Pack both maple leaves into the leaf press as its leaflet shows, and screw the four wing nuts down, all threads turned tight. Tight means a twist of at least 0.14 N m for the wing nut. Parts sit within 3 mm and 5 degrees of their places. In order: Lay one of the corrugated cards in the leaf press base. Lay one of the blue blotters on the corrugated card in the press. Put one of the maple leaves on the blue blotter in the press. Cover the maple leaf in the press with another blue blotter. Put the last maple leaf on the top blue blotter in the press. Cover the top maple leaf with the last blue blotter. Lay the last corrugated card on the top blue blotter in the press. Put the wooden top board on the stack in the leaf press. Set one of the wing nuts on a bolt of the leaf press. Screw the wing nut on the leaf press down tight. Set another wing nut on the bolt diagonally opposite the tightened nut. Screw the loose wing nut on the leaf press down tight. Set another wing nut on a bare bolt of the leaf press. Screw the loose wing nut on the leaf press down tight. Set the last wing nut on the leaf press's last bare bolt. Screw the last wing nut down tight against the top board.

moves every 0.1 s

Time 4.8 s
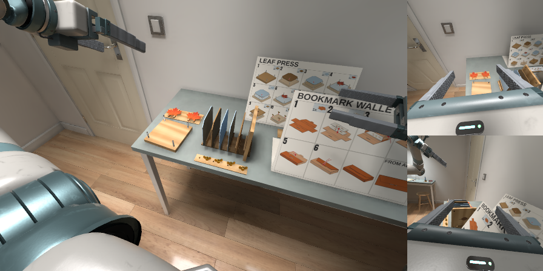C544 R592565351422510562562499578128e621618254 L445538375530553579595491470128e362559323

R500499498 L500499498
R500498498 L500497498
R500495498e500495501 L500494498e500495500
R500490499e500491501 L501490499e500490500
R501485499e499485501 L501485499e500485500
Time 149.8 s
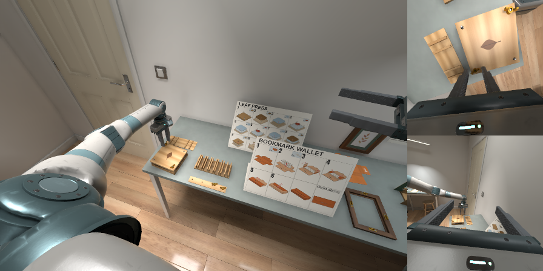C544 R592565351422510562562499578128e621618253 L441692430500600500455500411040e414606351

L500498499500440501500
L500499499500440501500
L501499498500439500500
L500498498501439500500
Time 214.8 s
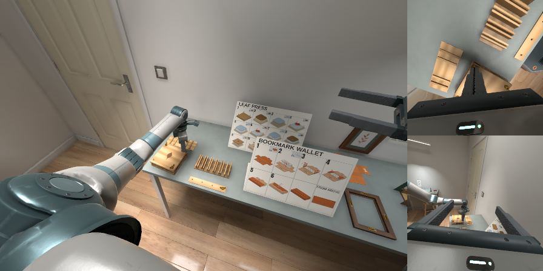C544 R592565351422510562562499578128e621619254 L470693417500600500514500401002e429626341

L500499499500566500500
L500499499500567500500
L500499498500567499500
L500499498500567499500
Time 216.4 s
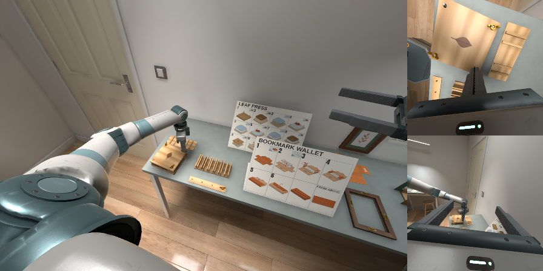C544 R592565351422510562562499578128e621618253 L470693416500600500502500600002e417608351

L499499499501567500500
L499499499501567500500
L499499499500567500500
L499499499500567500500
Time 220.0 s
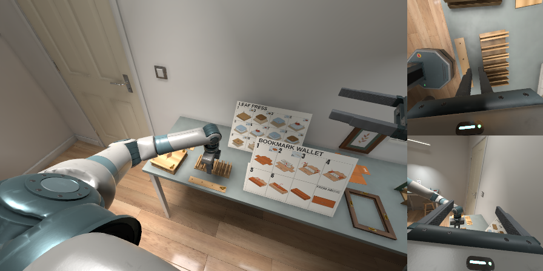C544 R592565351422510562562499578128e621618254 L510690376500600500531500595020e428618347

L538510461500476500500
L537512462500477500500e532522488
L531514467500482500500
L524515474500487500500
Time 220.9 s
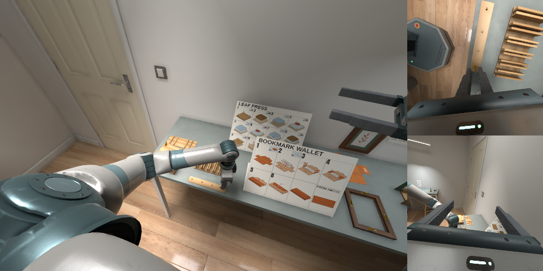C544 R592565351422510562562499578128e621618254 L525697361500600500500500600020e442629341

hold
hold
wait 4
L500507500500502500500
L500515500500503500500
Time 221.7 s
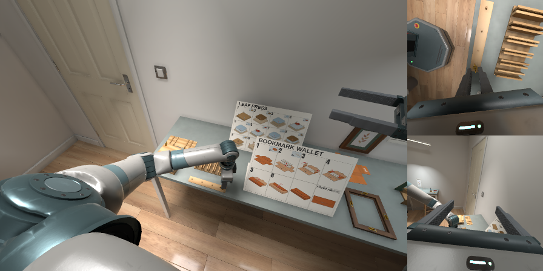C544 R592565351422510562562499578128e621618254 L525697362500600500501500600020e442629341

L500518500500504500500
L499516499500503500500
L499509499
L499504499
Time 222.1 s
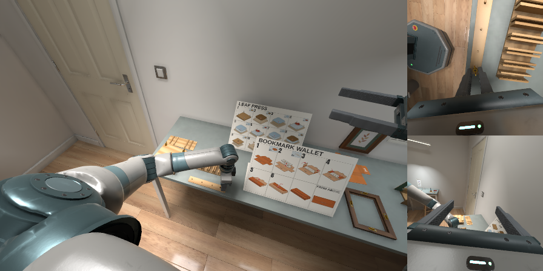C544 R592565351422510562562500578128e621618254 L525704361500600500505500600020e443630340

hold
hold
hold
L499499499500501500480
hold
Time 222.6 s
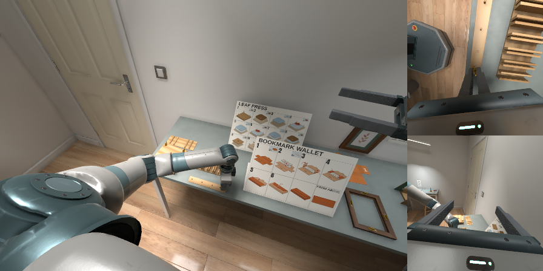C544 R592565351422510562562499578128e621618254 L525704362500600500505500600002e443631340

hold
hold
L500495500
L500488500
L494480502500497500500
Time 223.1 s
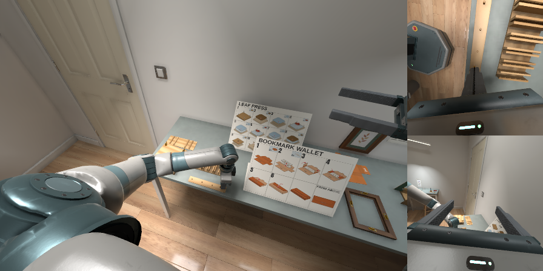C544 R592565351422510562562499578128e621618254 L525702362500600500506500600002e443630340

L483473506500493500500
L470471511500488500500
L458474515500483500500
L450479519500480500500
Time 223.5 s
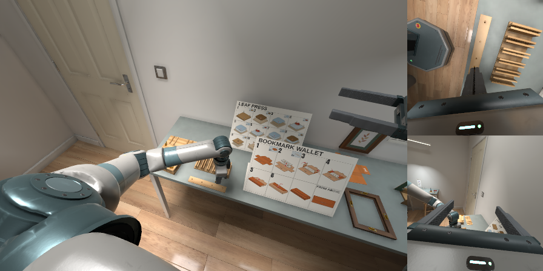C544 R592565351422510562562500578128e621618254 L516693365500600500493500600002e434627342

L446483521500478500500
L446486522500478500500
L446488521500477500500
L445490522500477500500
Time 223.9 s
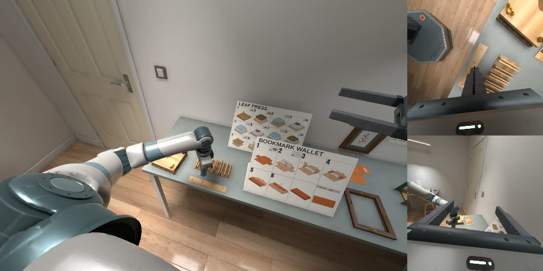C544 R592565351422510562562499578128e621618254 L500688372501600500469500595002e418622340

L445491522500478500500
L444492522500478501500
L445493521500478501500
L445494522500478501500
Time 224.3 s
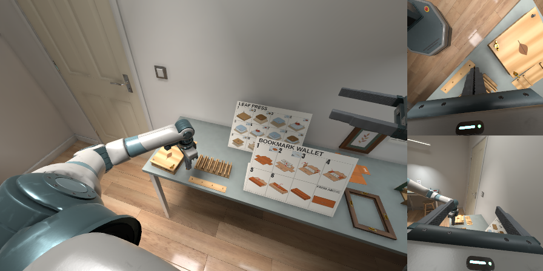C544 R592565351422510562562499578128e621618254 L478685381500600500441500581002e404616338

L445495522500478500500
L444496522500477500500
L444496521501477500500
L444497521501478501500
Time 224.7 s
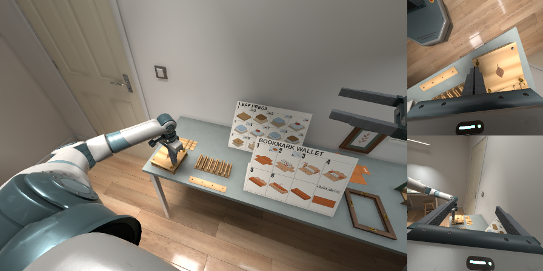C544 R592565351422510562562499578128e621618254 L460684388501600500423501564002e392610335

L445498522501478501500
L445500522500479501500
L444503522500480500500
L450507519500485500500
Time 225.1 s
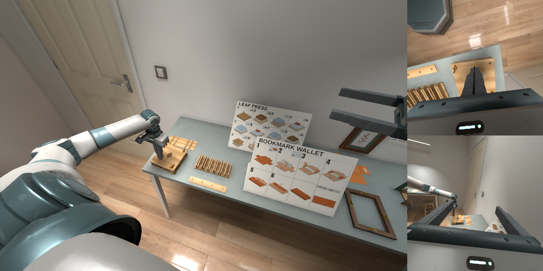C544 R592565351422510562562499578128e621618254 L438685398500600500408500539002e385604332

L463512513
L478512507501497501500
hold
L497502500
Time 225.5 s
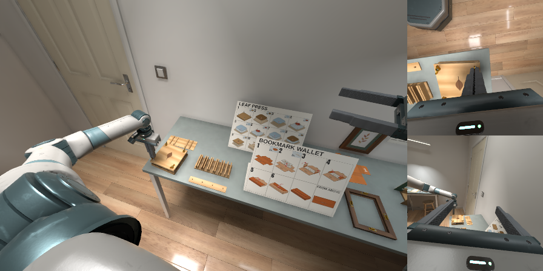C544 R592565351422510562562499578128e622618254 L428689401500600500405500532002e383603331

hold
hold
hold
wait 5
L501501498
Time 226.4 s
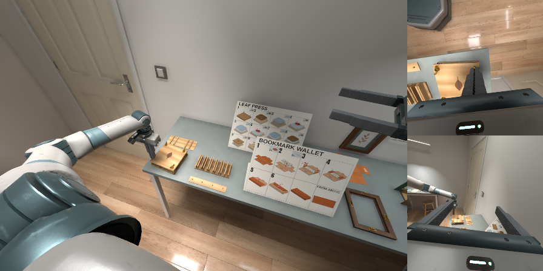C544 R592565351422510562562499578128e621618254 L428689402500600500405500532002e383603331

L501503498
L501505498
L500505499
L500504499
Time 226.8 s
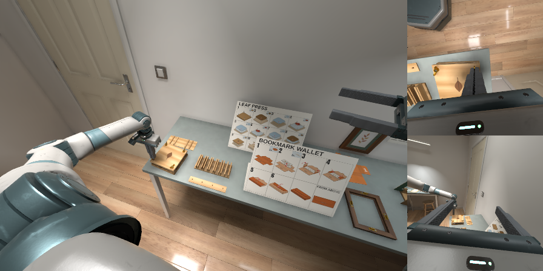C544 R592565351422510562562499578128e621618254 L428691401500600500405500532002e384604331

L500503499
L501504499
hold
hold
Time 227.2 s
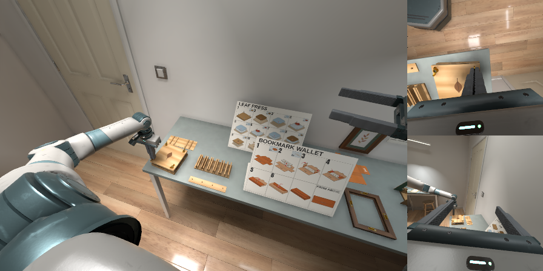C544 R592565351422510562562499578128e621618254 L428692402500600500405500532002e384605331

L501500499500500499500
hold
hold
L501499499
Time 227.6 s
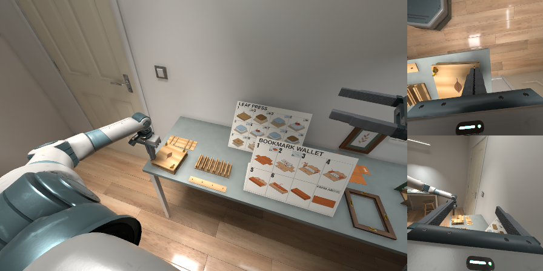C544 R592565351422510562562499578128e621618254 L428692402500600500405500532002e384605331

L501498499500500500538
hold
hold
hold
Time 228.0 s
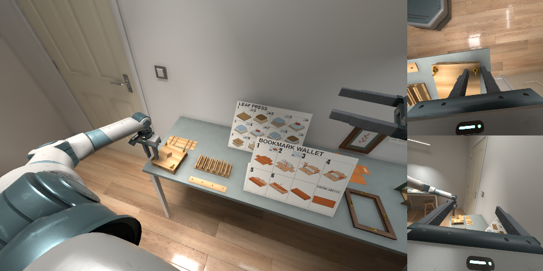C544 R592565351422510562562500578128e621618254 L428692401500600500405500532040e384605331

L500498498500496500500
L499498498500479500500
L499499498500460500500
L500499498500446500500
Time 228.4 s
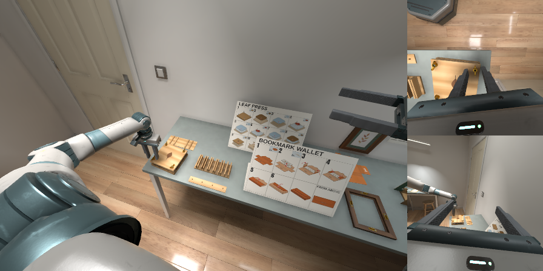C544 R592565351422510562562499578128e621618254 L428692401500600500401500510040e384606330

L500499498500441500500
L500499498500440500500
L500499498500439500500
L500498499500439501500
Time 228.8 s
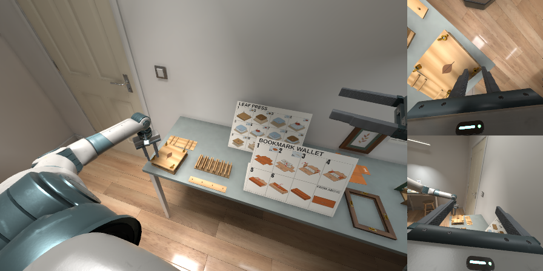C544 R592565351422510562562499578128e621618254 L428692401501600500414500449040e386611327

L500499498500439501500
L500499499500440500500
L500499498500440500500
L500498499500440500500
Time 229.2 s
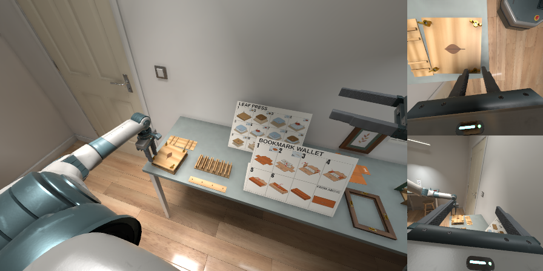C544 R592565351422510562562499578128e621618254 L428692401501600500481500402040e390617325

L501499499500439500500
L501499498500439500500
L500499498500443501500
L500499498500461501500e513511498
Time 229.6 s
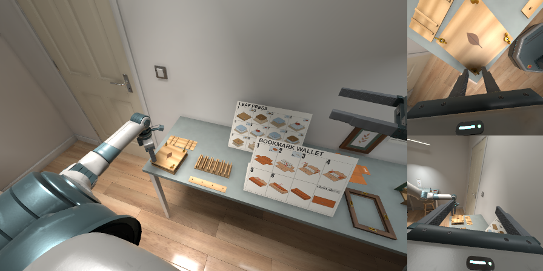C544 R592565351422510562562499578128e621618254 L428692401501600500552500415040e395625322

L500499499500480501500
hold
L500499499500499500460
hold
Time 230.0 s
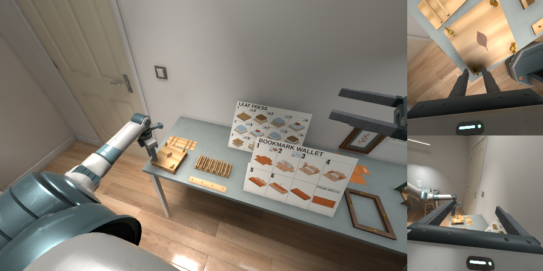C544 R592565351422510562562499578128e621618254 L428692401500600500567500425040e397626322

hold
hold
L500498499500504500500
L500498499500523500500
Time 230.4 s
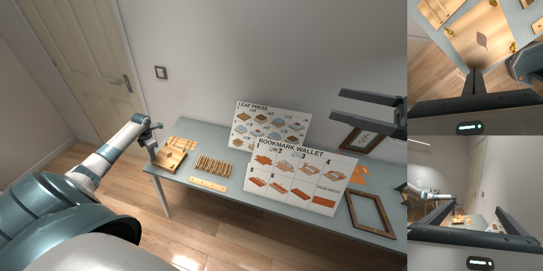C544 R592565351422510562562499578128e621618254 L428692401500600500565500424002e397626322

L500498499500544500500
L500498499501559500500
L500498499501565500500
L500498499500567500500
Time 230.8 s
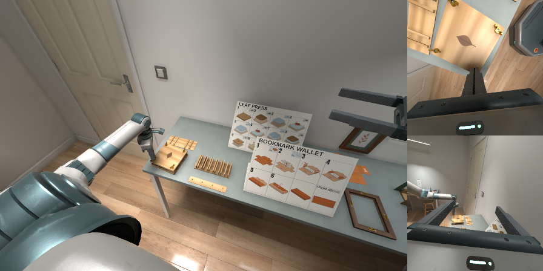C544 R592565351422510562562499578128e621618254 L428692401500600500509500400002e392620324

L500498499500567500500
L500498499500567500500
L500498499500567499500
L500498499500567500500
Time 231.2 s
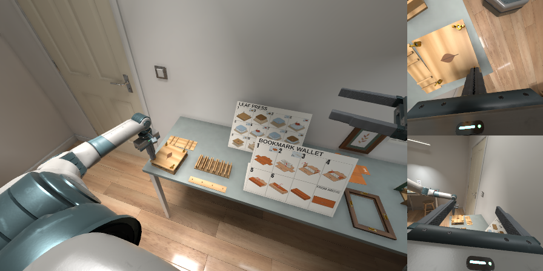C544 R592565351422510562562499578128e621618254 L428692401500600500441500420002e387613327

L500498499500566500500
L501498499500566500500
L501498499500566500500
L501498499500567500500
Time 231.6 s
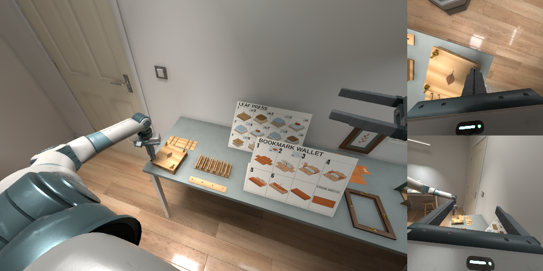C544 R592565351422510562562499578128e621618254 L428692401500600500400500499002e385607329

L501498499500567499500
L500498499500567499500
L500498499500567500500
L500498498501567500500
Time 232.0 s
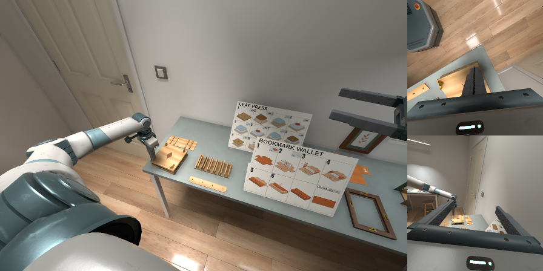C544 R592565351422510562562499578128e621618254 L428692401500600500431501573002e384602332

L501498499501567500500
L501498499501567500500
L501498499500567500500
L501498499500566500500
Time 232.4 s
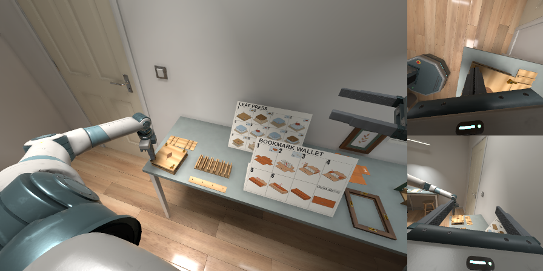C544 R592565351422510562562499578128e621618254 L428693401500600500507500600002e383599333

L501498498500566500500
L501498498501567499500
L501498498500567499500
L501498498500567499500
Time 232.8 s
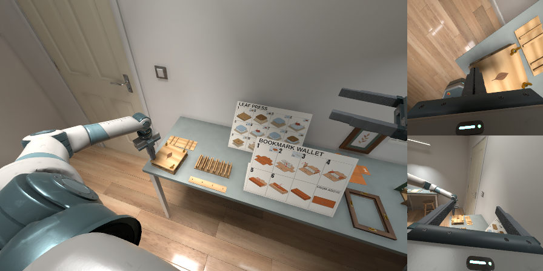C544 R592565351422510562562499578128e621618253 L428693401500600500577500563002e383596335

L501498498500567500500
L501498498500567500500
L501498498500563499500
L500498499500544499500
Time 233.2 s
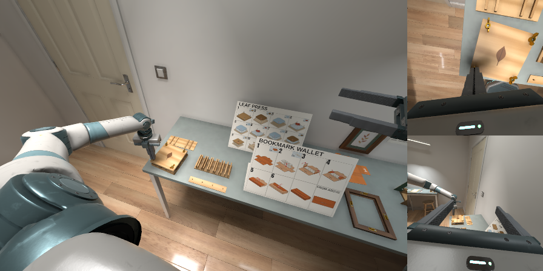C544 R592565351422510562562499578128e621618253 L428693401500600500600500497002e382594336

L500498499
L500498499500507500500
hold
hold
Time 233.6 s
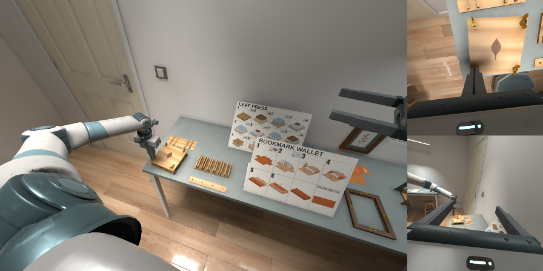C544 R592565351422510562562499578128e621618253 L428693401500600500595500468002e382593336

L500498499500500500538
hold
hold
hold
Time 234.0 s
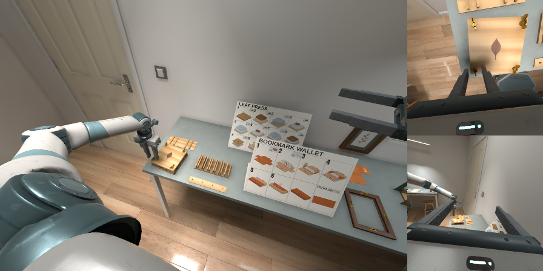C544 R592565351422510562562499578128e621618253 L428692401500600500595500468040e382593336

L500499498501496500500
L500499498500477500500
L500498498500455500500
L501498498500440500500
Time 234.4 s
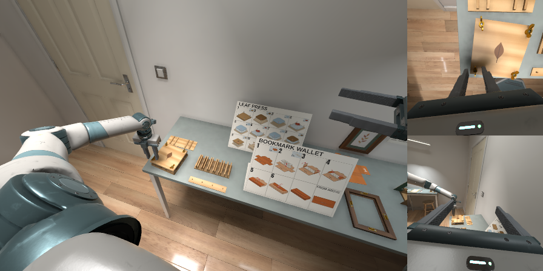C544 R592565351422510562562499578128e621618253 L428692401500600500599500483040e382594336

L501498499500435500500
L501499499500434500500
L500499499500434500500
L500499498500433501500
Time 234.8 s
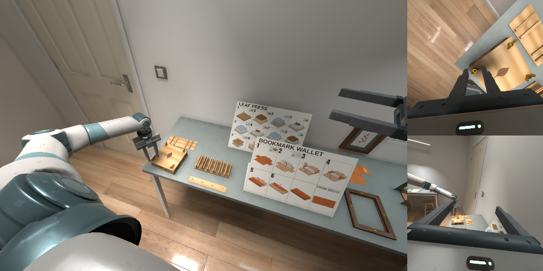C544 R592565351422510562562499578128e621618253 L428692401501600500575500566040e382596334

L500498499500433501500
L500499498500433500500
L500498499500434500500
L500499499500434500500
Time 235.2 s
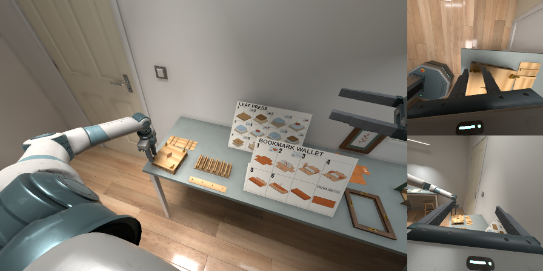C544 R592565351422510562562499578128e621618253 L428692401500600500502500600040e383599333

L501499498500433500500
L500499498499433500500
L500498498500433500500
L500498499500433500500
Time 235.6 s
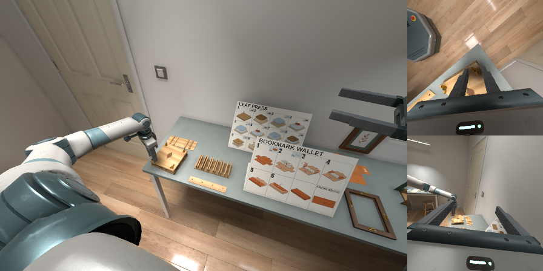C544 R592565351422510562562499578128e621618253 L428692401500600500428500569040e383602331

L501499498500433500500
L500499499500434500500
L500499499499434500500
L500499499500434500500
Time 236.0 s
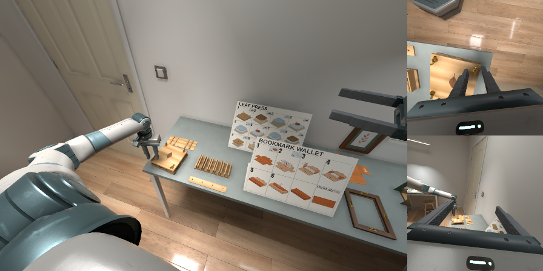C544 R592565351422510562562499578128e621618254 L428692401501600500400501495040e385607329

L500499498500433500500
L500499498500433501500e509515496
L500498498500433500500
L500499498500433500500
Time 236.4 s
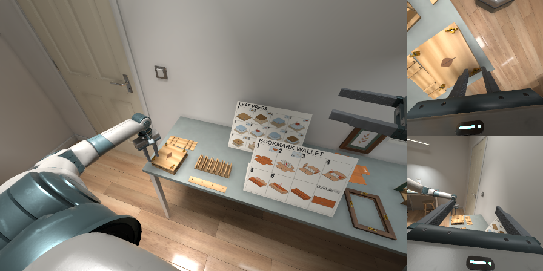C544 R592565351422510562562499578128e621618254 L428692401500600500429500430040e387612327

L501499499500434500500
L501499499499434500500
L500498499500434500500
L500498499500433501500
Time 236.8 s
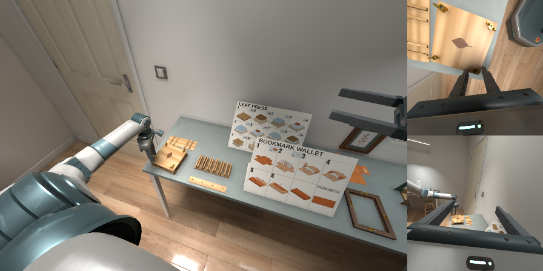C544 R592565351422510562562499578128e621618254 L428692401501600500502500400040e392620324

L500499498500437501500
L500499498500456501500
L500499498500478500500
hold
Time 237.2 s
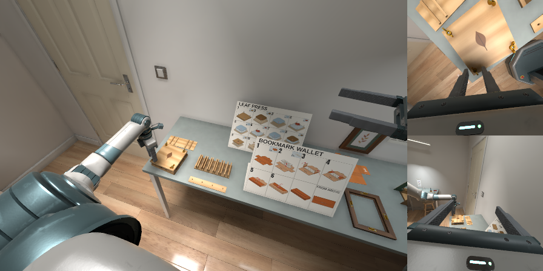C544 R592565351422510562562499578128e621618254 L428692401500600500564500423040e396626322

L500499499500499500460
hold
hold
hold
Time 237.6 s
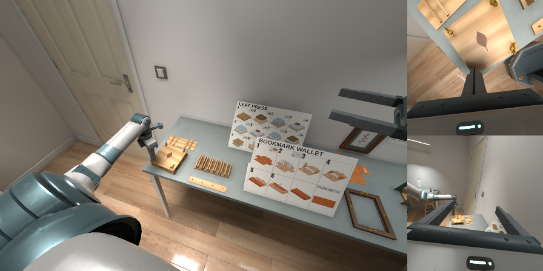C544 R592565351422510562562499578128e621618254 L428693401501600500566499425002e397626322

L500498499500504500500
L500498499501523500500e492490505
L500498499501544500500
L500498499501559500500
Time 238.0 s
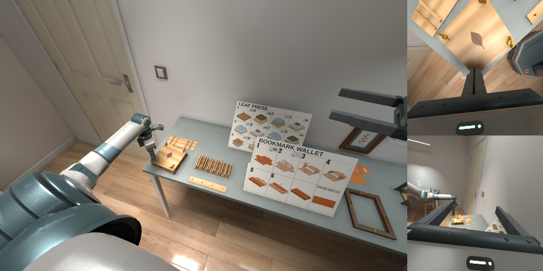C544 R592565351422510562562499578128e621618254 L428692401501600500546500411002e394623323

L500498499500565500500
L500498499500567500500
L500498499500567500500
L500498499501567500500
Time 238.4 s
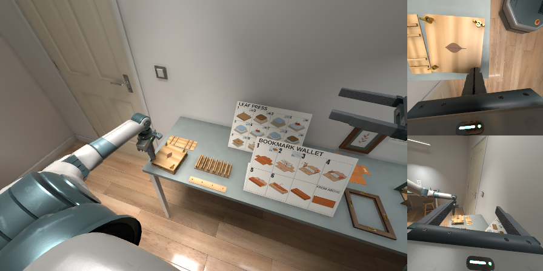C544 R592565351422510562562499578128e621618254 L428693401500600500468500405002e389616326

L500498499501566500500
L500498499500566500500
L500498499500567500500
L500498499500567500500
